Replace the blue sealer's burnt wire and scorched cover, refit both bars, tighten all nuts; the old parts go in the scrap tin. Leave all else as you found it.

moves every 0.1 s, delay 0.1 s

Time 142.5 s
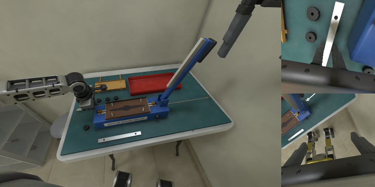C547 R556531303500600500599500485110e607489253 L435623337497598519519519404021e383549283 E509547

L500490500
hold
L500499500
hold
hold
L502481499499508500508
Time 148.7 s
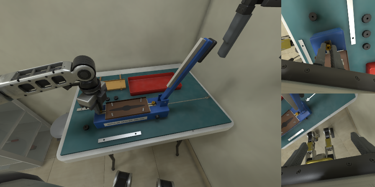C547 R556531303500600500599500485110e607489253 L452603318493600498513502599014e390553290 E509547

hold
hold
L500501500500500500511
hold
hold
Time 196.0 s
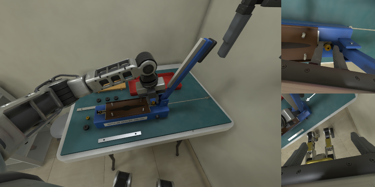C547 R556531303500600500599500485110e607489253 L513604330521598504597480487025e433564310 E509547

L500500500511555502500
L500500500512556502500
L500500500512556502500
L500500500512556502500e498487505
L499500500512555503500
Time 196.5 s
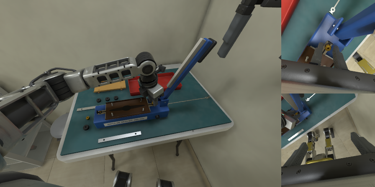C547 R556531303500600500599500485110e607489253 L513604330521598504536496407025e432558312 E509547

L500500500512555503500
L500500500511556502500
L500500500511556502500
L500500500512556502500
L500500500512556502500
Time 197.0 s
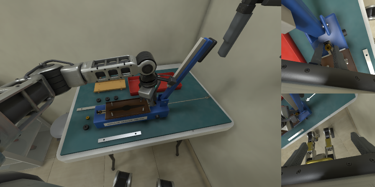C547 R556531303500600500599500485110e607489253 L513603330520598504437516424025e431553313 E509547

L500500500512556502500e498490502
L500500500512555502500
L500500500512555503500
L500500500511556503500
L500500500511556502500
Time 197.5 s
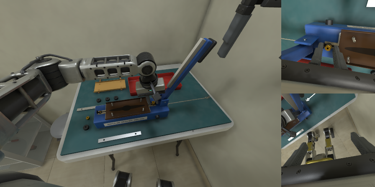C547 R556531303500600500599500485110e607489253 L513604330520598504402520509025e431550314 E509547

L500500500511552502500
L500500500507532501500
L501500500502512500500
L500500500
hold
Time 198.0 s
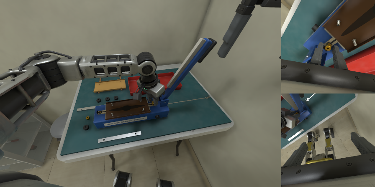C547 R556531303500600500599500485110e607489253 L513604330520598504433511574025e431548314 E509547

L500500500500499500475
L500500500
hold
hold
L500500500499496500500
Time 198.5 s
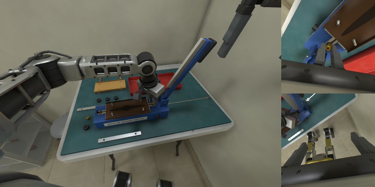C547 R556531303500600500599500485110e607489253 L513604330520598504433511573014e431548314 E509547

L500500500495477499500e499499500
L500500500490455498500
L500500500488445497500
L500500500488443497500
L500500500488443497500
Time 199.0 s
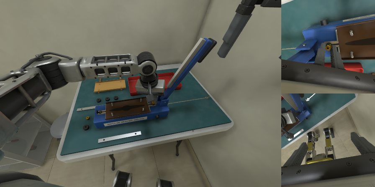C547 R556531303500600500599500485110e607489253 L513604330520598505402519503014e431550314 E509547

L500500499488443497500
L500500499488443497500e499507498
L500500499488444497500
L500500500488444497500
L500500500489443497500
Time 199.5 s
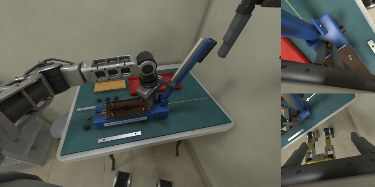C547 R556531303500600500599500485110e607489253 L513603330520598504452513413014e432555313 E509547

L500500500493443498500e503505499
L500500500497443499500
L500499500499443500500
L500499500500447500500
L500499500500467500500
